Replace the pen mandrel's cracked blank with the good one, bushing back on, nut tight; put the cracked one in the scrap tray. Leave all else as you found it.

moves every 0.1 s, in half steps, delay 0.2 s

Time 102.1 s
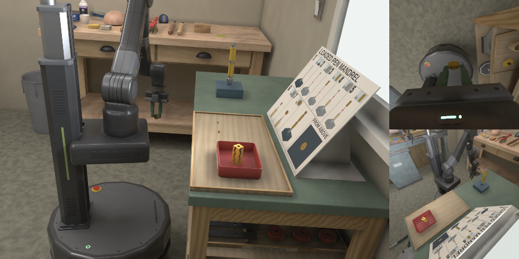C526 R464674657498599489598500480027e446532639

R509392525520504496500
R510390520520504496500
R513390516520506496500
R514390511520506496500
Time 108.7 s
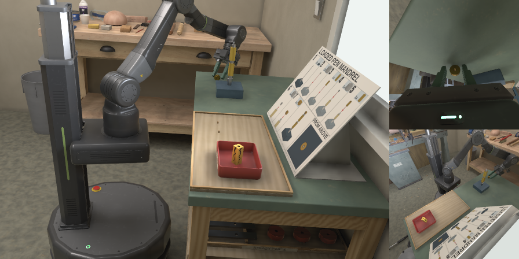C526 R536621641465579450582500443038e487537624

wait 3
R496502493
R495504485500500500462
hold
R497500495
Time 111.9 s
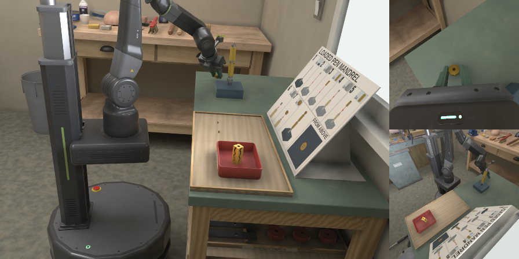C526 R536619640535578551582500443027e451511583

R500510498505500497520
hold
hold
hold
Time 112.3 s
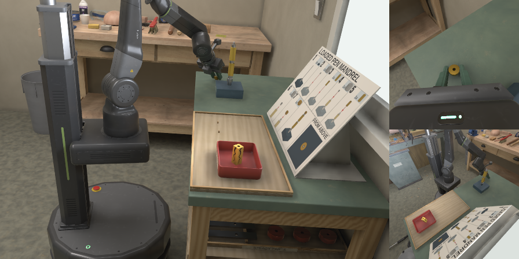C526 R536621639538574555582500443027e452511583

hold
hold
hold
R500500500496500501500
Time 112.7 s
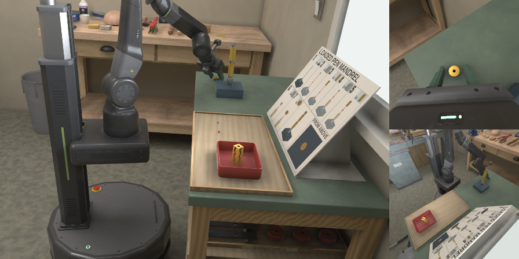C526 R536621639538574555582500443047e452511583

R500500500495500503500
R498500500487500509500
R498500500480500514500
R498498500471500520500
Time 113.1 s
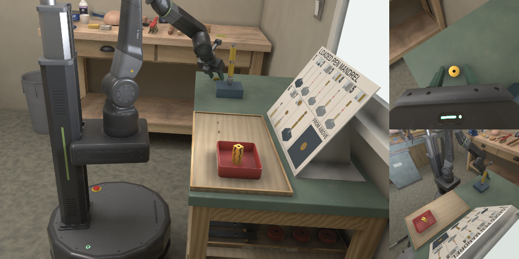C526 R536621639534579550582500443047e452511584

R500498498466500523500
R499496496462500526500
R499496496460500526500
R499494496460500526500
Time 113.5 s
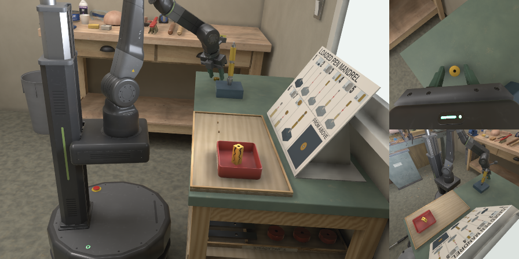C526 R536621639519594528582501443047e456512589

R497494496464500523500
R497494496471500518500
R498496498478500514500
R498496498487500509500
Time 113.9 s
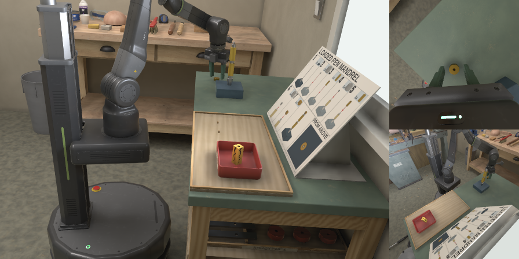C526 R535620639505600506582500443047e463515596

R500498498495500505500
hold
hold
hold
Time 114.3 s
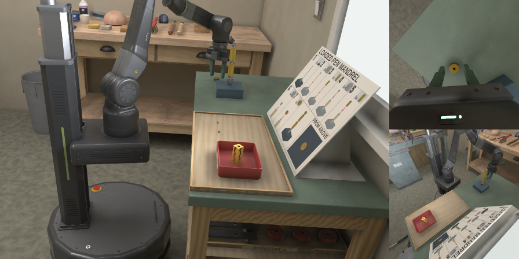C526 R535620638500600500582500443047e465516599

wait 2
R497506496
R495514495500500498500
R497518496
R498518498
hold
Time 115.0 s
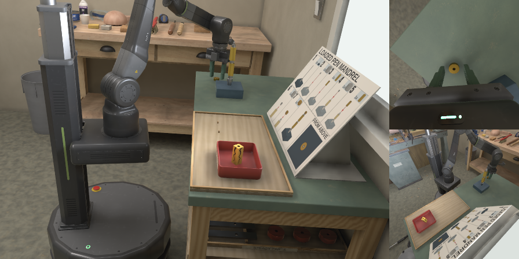C526 R535622638500600500582500443047e465516599

hold
R500498498
R500500498500500500460
R500500498500500500460
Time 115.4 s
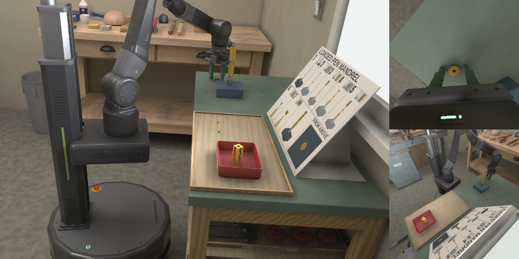C526 R535624638500600500582500443047e466517599

R500498498500500500460
R498498498500500500460
R498498498500500500473
hold
hold
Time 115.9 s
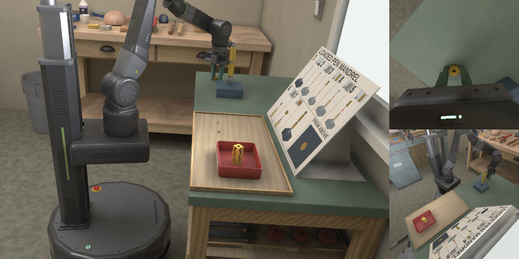C526 R535624638500600500582500443027e466517600

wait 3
R500488500
R500476498
R501460494500498500500
R502446487500496500500
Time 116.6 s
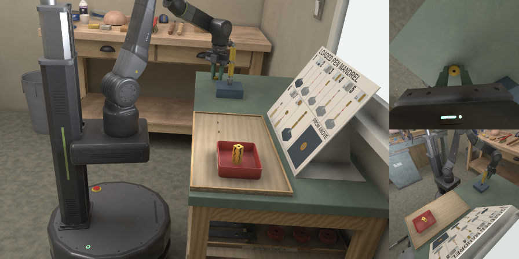C526 R535621638500600500582500443027e465516599

R504428477500492500500
R506414468500490500500
R507406464500488500500
R507402464500488500500
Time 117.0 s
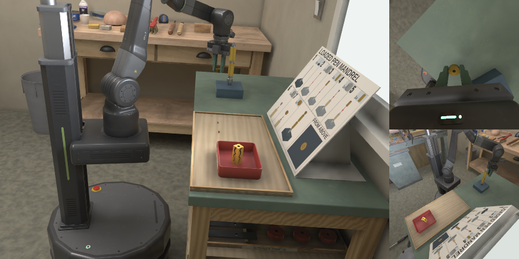C526 R536607634500600500585500448027e460514593

R507402462498488500500
R507402462498486500500
R509402462500486500500
R508404460500488500500
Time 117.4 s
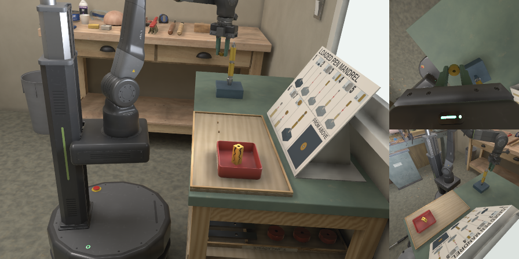C526 R538584625500600500590500457027e455512587

R511412451500490500500
R515422440500490500500
R520446425500492500500
R520474415
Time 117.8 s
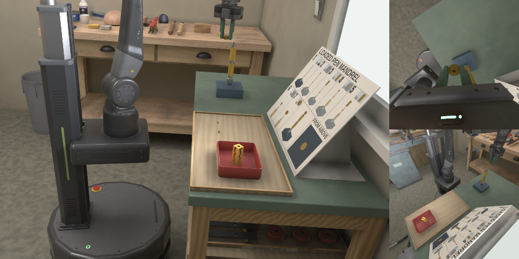C526 R541566614501600501593500464027e453511584

R519494419
R515504434498500500500
R510512459
R504516481
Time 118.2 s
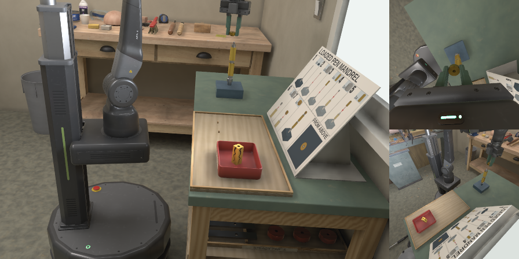C526 R544565599500600501594500465027e454511581

R499510494
hold
hold
hold
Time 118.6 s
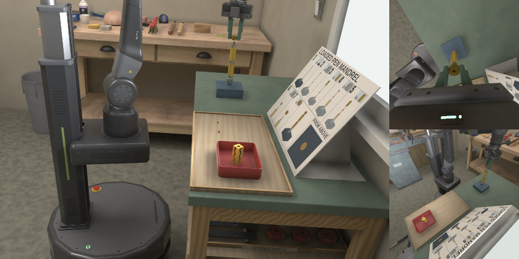C526 R545567597500600500594500465027e454511580

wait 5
R500502500
R500506500
R500510500
R498510500
R498510500
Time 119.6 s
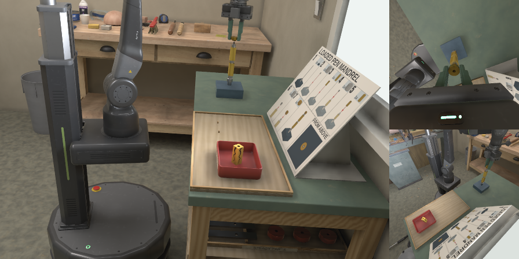C526 R545568597500600500594500465027e454511580

R498510500
R498510500
hold
R498502500
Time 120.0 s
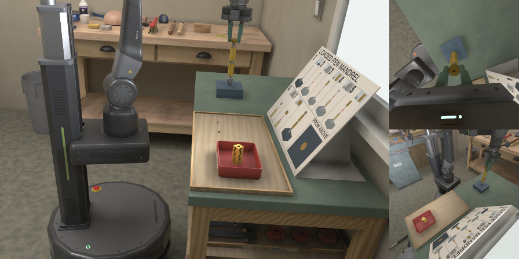C526 R545570597500600500594500465027e454511580

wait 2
R498502500500542500500
R498502500500584500500
R498502500500602500500
R498502500502602500500
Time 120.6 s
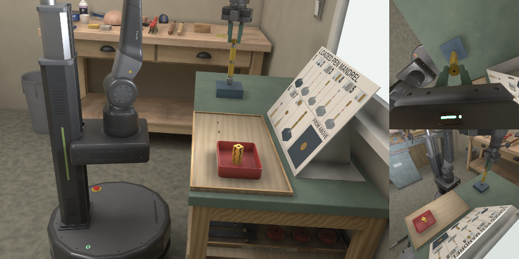C526 R545570597500600500585500447027e454511580

R498502500502604500500
R498502500500604500500
R498502500500604500500
R496502501500604500500
